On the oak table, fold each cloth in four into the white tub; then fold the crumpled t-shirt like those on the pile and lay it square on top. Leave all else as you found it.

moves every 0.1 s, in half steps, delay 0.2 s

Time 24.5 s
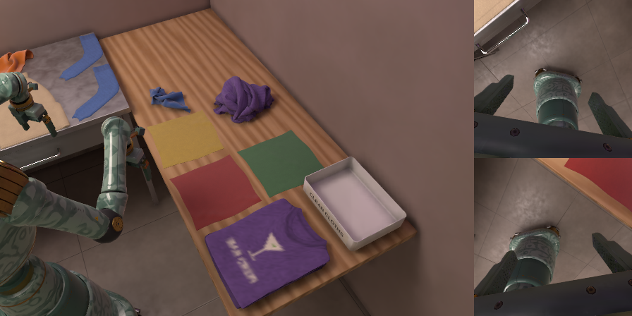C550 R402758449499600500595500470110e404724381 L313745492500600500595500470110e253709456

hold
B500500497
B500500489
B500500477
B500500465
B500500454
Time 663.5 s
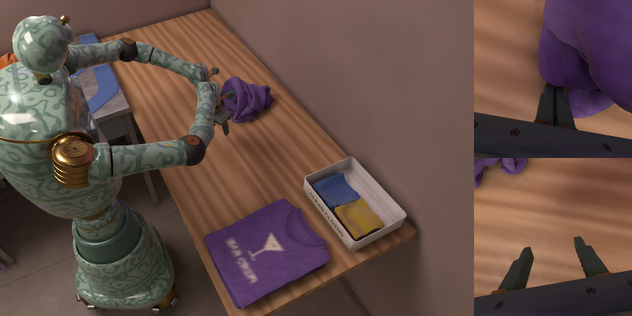C550 R473771515511598514579500439060e459710435 L465795580525595519560500420004e386711568

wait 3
R498498496 L487496494
R497496490 L478492487e484484523
R495494489 L473490483e480480525
R495494489 L473488483
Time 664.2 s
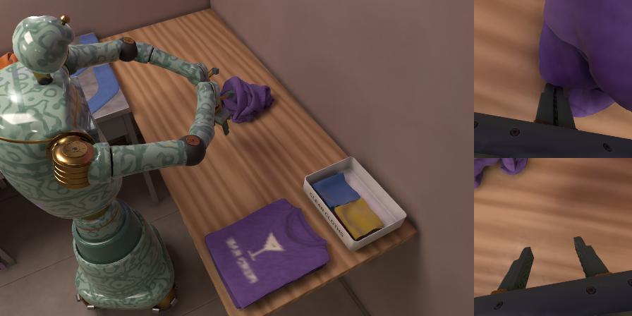C550 R473771514511598514579500439060e459710435 L464795579525595519560500420002e385711569

R496494488 L471490485499500502500
R495496487 L471490482
R490496483500498500500 L465492473500502500500
R483494479500496500500 L456494465
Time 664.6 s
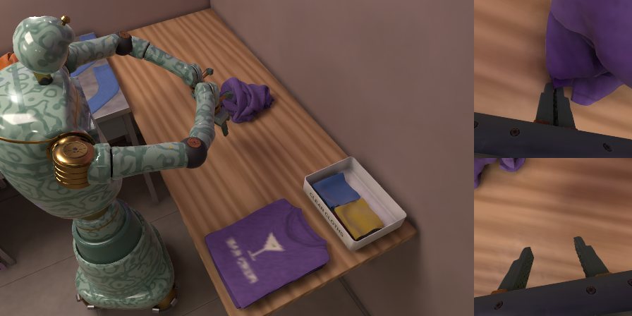C550 R473770512511598514579500439060e461709432 L459793576525595519560500420002e381707574

R481494475500494500500 L451496458501502498500
R481494475501492498500 L449494457501504498500
R483496476501492498500 L451494458501504498500
R483494476502494501500 L453494460501504498500
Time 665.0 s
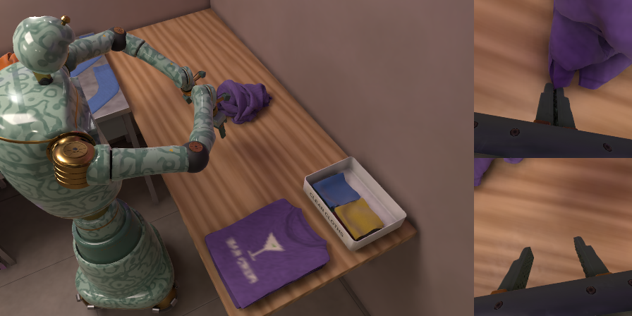C550 R470769508511598515581500441060e462709428 L450792569526595520559500420002e375705578

R481494475502494501500 L452496457e479494512
R481494475500494500500 L452496457501504498500e480494511
R481496475500492500500 L451496458
R480494476500492500500 L451496458501504498500
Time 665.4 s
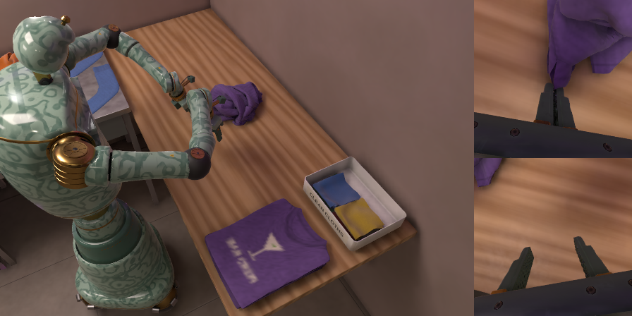C550 R467768503510598516583500445060e464709421 L441791562528594520557500418002e369704582

R481494475501494498500 L451496458
R483494476501494498500 L454494458501504498500
R481496475500494500500 L451494458501504498500
R482496477500494500500 L454496461
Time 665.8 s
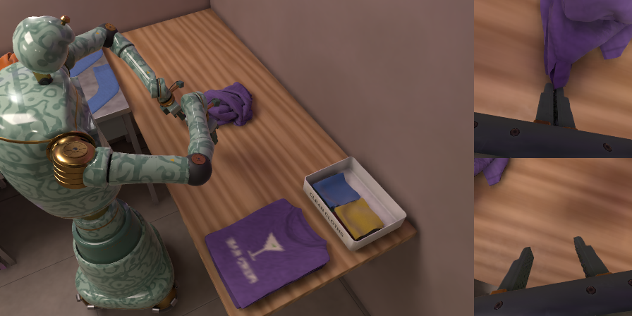C550 R462767498510598518586500449060e465709416 L430789552530593520555500416002e365705583

R488496486500496500500 L471498475501502498500
hold
hold
hold
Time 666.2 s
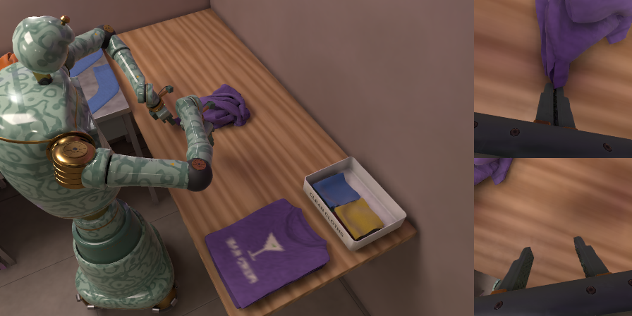C550 R459766493510598519588500453060e466709412 L422788544532593520553500415002e363706584

hold
hold
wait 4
R496512527507494497500 L500498500493508495500
R494524554512488496500 L499496502489514492500
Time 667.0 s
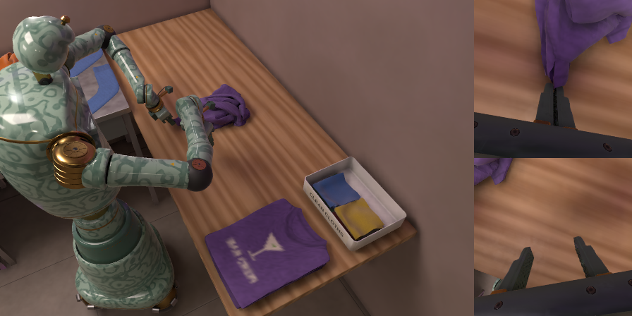C550 R459766493510598518588500453060e466709412 L422789544532593520553500415002e363706584

R492528568513486495500 L498496503485518490500e460488516
R491526569515486493500 L499496502486520488500
R492526568515484493500 L500496500486520488500
R492528568516484494497 L497498500485518490500
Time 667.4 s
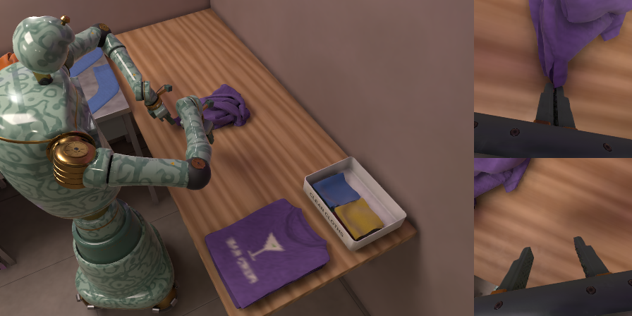C550 R458770502510596525591501459060e464713417 L422788545537592511546492411002e357705586

R492528568516486494500 L496498502485518490500
R492528568515486493500 L498496503485520490500
R492526568515486493500 L499496502486520488500
R491524565516486494500 L497496500487518491500
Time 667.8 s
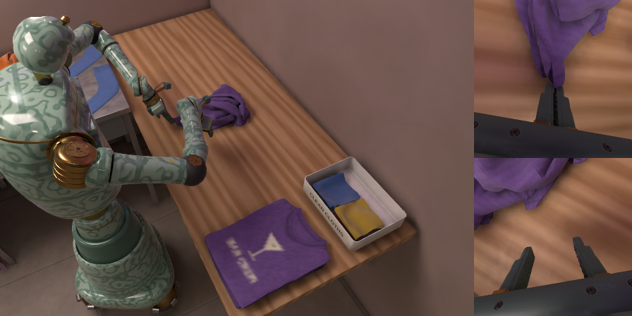C550 R456776517511593536595501469057e459720425 L421788545545589496532480407002e349704588

R494524547 L497496500489514492500
R499520529 L499494502493508493500
R501518520 L499494502495506494500
R502518518 L498496503495506494500
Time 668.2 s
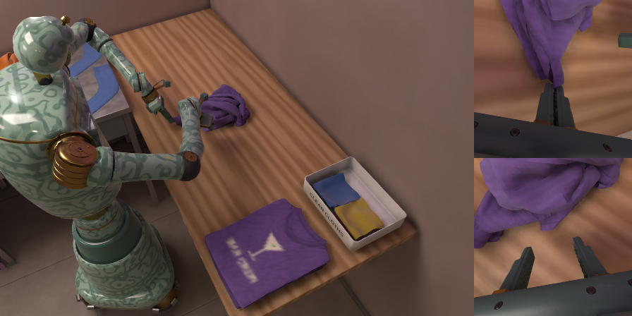C550 R455782529510589545597500477057e454724433 L421787545550585482518470406002e343701590

R502520518501500498500 L498496503493506495500
R500520517 L496498502493506495500
R500520517 L497496500495506494500
R501518516 L497496500496504495500
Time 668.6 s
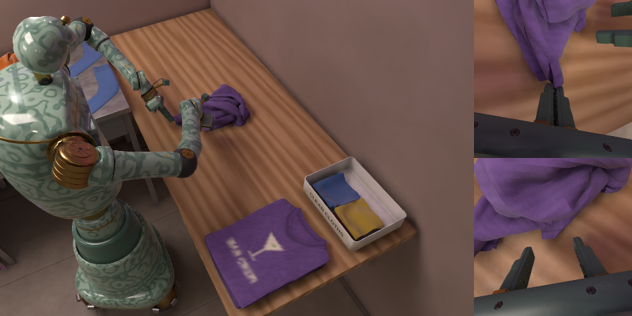C550 R455786534510588545597500478057e451726437 L421787546552582476513465407002e341700590

R500510510 L499498502497502498500
hold
hold
hold
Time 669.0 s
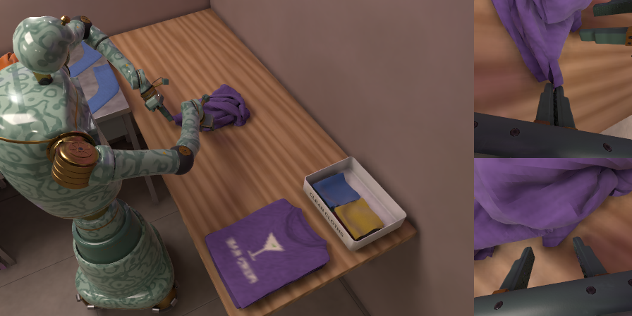C550 R455790537511588546597500478057e448727441 L420786547554580472509462408002e340699590

R501508506
R503520510500500500497 L498498499
R502524511
R500520510
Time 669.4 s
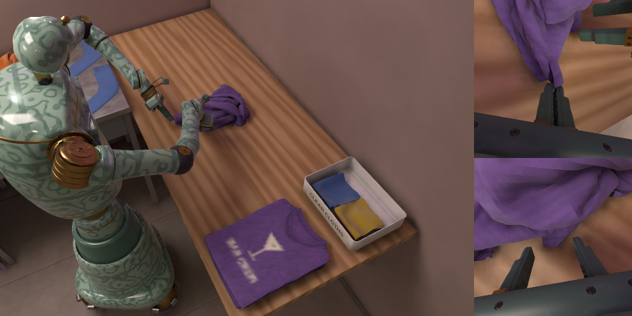C550 R456790537511588546597500478057e448727441 L421786547554580472509462408002e340699590

R501512506
hold
R500500500
hold
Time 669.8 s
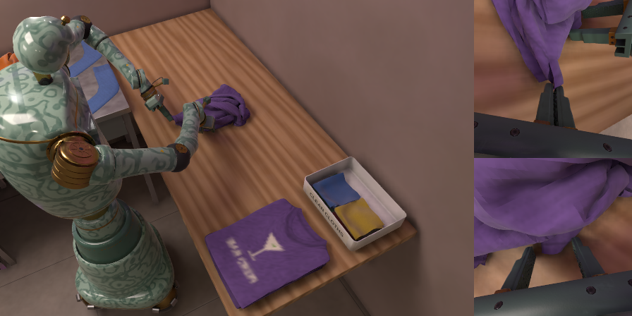C550 R456795539511588546597500478054e445728444 L420786547554580472509462408002e340699590

R498500499500500500492
hold
hold
R500498500
R500498500500500500492
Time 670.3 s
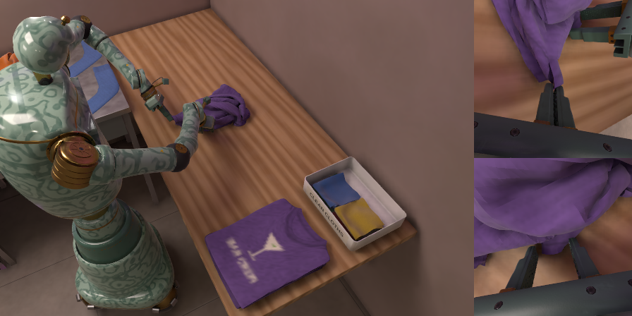C550 R456795539511588546597500478046e445728444 L420786547554580472509462408002e340699590

hold
R500498500500500500493
hold
hold
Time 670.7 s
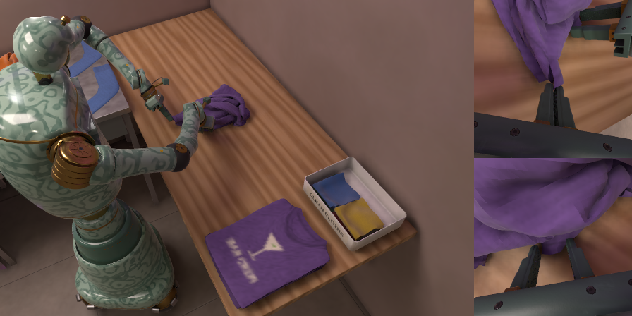C550 R456795540511588546597500478038e445728444 L420786547554580472509462408002e340699590

hold
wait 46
R498500499500500500490
R498500499500500500490
hold
